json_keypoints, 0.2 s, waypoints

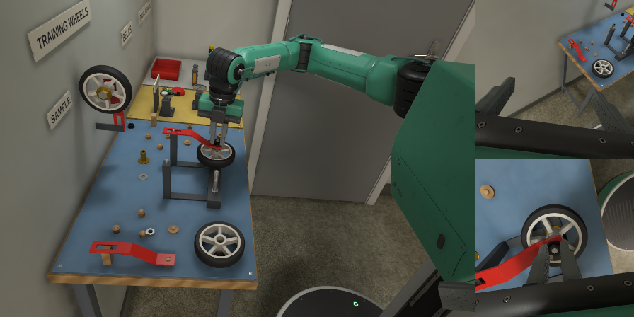R 520 -320 927, 0 1 -100, -98 19 0, 16. L 378 317 1208, 71 -39 -59, -59 -79 -18, 110. Base. Camera 552 392 1413, -11 -79 -61, -99 4 13
{"right": {"points": [519.1, -320.9, 1047.4, 537.2, -323.2, 927.5, 501.8, -316.5, 927.4]}, "left": {"points": [293.0, 363.8, 1278.4, 339.3, 265.5, 1195.9, 415.9, 367.9, 1219.3]}, "base": [0.0, 0.0, 0.000]}

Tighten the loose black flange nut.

{"right": {"points": [519.6, -321.6, 1047.8, 545.4, -326.4, 928.0, 495.3, -316.9, 927.6]}, "left": {"points": [293.1, 363.5, 1278.4, 339.4, 265.2, 1195.8, 416.0, 367.6, 1219.3]}, "base": [0.0, -0.1, 0.000]}
